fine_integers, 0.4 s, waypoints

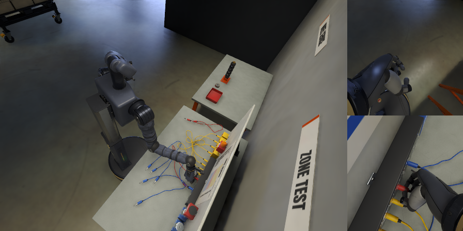R 189 -692 51, 53 -29 -80, -84 -25 -47, 2, tips 17 35 106, 18 59 108, 7 45 63, -10 43 55, -22 42 50. L 363 375 139, 44 -42 -79, -9 -90 43, 14, tips 17 -27 107, 17 -67 108, 6 -44 74, -10 -40 66, -21 -39 59. Base. Camera -245 -712 1311, 45 36 -82, 74 -66 11
18888,-69160,5147,-21914,18397,-9420,235,1690,3454,10594,1819,5876,10808,660,4502,6312,-1041,4335,5549,-2195,4178,5047,36293,37491,13894,26081,238,6412,1379,1714,-2665,10677,1734,-6715,10757,618,-4372,7405,-993,-4004,6590,-2103,-3915,5942,0,0,0

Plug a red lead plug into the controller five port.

18728,-68918,5243,-21978,18314,-9408,0,1967,5167,9694,2231,4021,9635,662,4501,6321,-1065,4367,5526,-2125,4094,5103,36338,37472,13874,26086,239,6406,1373,1705,-2629,10607,1731,-6685,10817,617,-4380,7423,-999,-4048,6580,-2143,-3915,5878,-3,0,-2
